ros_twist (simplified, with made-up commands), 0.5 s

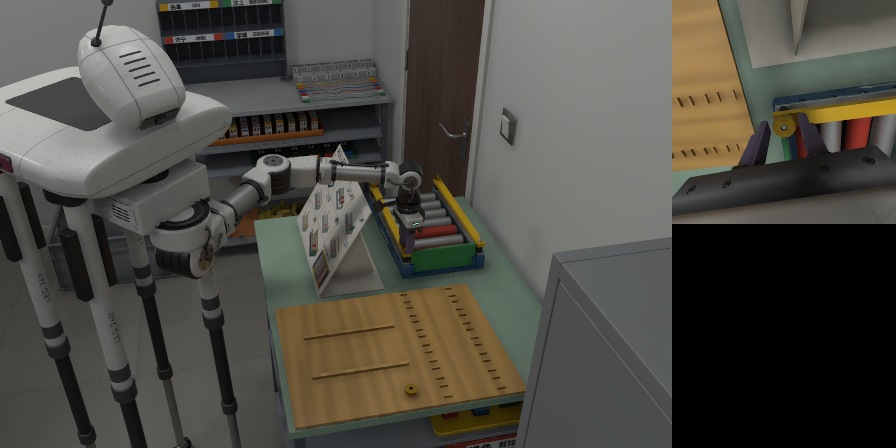R 486 582 110, 0 0 -100, -77 64 0, 40. Base. Camera 1199 -785 1169, -48 69 -54, 83 56 -2

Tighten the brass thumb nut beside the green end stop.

twist: {linear: {x: -0.001, y: 0.000, z: 0.001}, angular: {x: 0.00, y: 0.00, z: 1.15}}
gripper: {position: 0.040}
cmd_vel: {linear: {x: 0.000, y: 0.000}, angular: {z: 0.000}}
